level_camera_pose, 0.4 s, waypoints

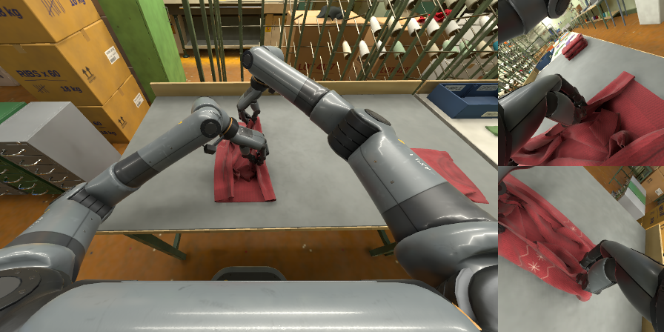R 15 428 548, 27 96 0, -96 27 -2, 0, tips 16 46 120, 24 58 124, 6 58 124, -13 53 121. L 23 436 349, 15 99 0, -99 15 -3, 0, tips 17 -46 121, 24 -57 125, 6 -56 124, -13 -50 121. Base. Head 0 53. Camera 482, 0 80 60, 100 0 0
R504607387527596500404527498000t500500500i500500500m500500500r500500500 L506609337515599500401515497000t500500500i500500500m500500500r500500500 B500500500 E500500

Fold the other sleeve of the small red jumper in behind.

R502610387530595501405530498000t505525485i498480490m500489495r500501500 L504611337517598500402517496000t505472484i498523489m500511495r500499500
